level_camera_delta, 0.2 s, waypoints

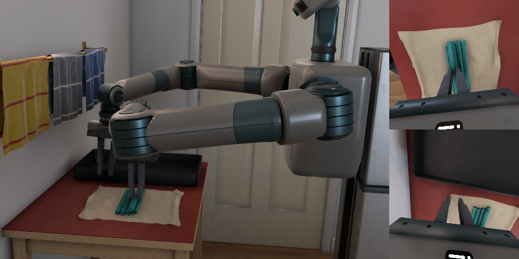R -283 481 1391, -8 100 -6, 100 7 -6, 26. L -162 510 1263, 0 100 0, -100 0 3, 13. Base. Camera 539, 1 23 97, 100 -3 0

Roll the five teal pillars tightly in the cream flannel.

R500500500 L500500500500500500497 B500500500
